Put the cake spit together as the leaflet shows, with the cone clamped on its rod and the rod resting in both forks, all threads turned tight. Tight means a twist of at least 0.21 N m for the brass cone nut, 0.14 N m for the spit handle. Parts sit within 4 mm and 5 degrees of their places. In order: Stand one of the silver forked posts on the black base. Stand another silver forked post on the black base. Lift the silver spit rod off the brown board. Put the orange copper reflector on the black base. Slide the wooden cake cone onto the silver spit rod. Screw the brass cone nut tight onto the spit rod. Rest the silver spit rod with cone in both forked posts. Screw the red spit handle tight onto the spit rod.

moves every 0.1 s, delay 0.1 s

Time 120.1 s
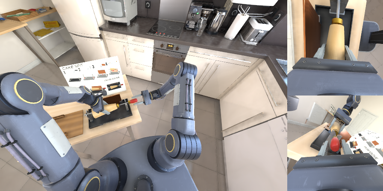C555 R481663351405500468475436573043e554590347 L437666336532594510532499405061e426549282

R500499499544500516500
R500499499555500520500
R500500498555500519500
R500500499555500520500
R500499499556500520500e518509498
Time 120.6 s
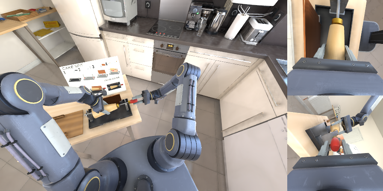C555 R481663351405500467499400504043e561592347 L437666336532594510532499405061e426549282

R500499499555500520500
R500499499555501520500
R500499499554501519500
R500499499556500520500
R500499499555500519500
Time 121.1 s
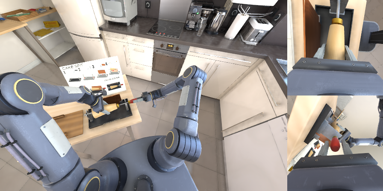C555 R481662351405500468527445421043e570596345 L437666336532594510532499405061e426549282

R500500499556500520500
R500499498555500520500
R500500499555500520500
R500499499554500519500
R500499499556500520500
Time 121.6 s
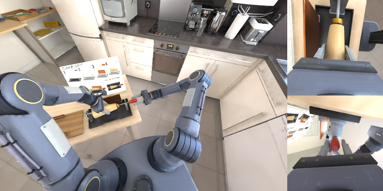C555 R481663351406500467529545416043e579603343 L437666336532594510532499405061e426549282

R500499499555500520500
R500500499555501520500e519521492
R500499499555501520500
R500499499555500520500
R500499499554500519500
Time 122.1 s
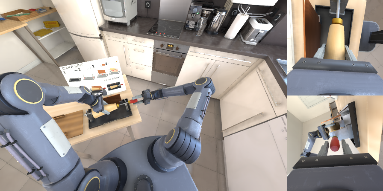C555 R481662351405499468501600494043e588613338 L437666336532594510532499405061e426549282

R500500499555500519500
R500500499555501519500
R500499499554500519500
R500499499555500520500
R500499499555500520500
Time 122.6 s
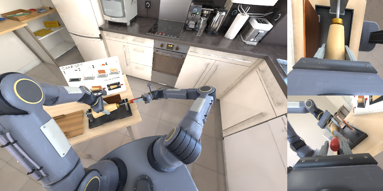C555 R481662351406500467472555579043e595626333 L437666336532594510532499405061e426549282

R500499499555501520500
R499499499555501520500
R499500499554500519500
R500500499554500519500
R500499499554500519500
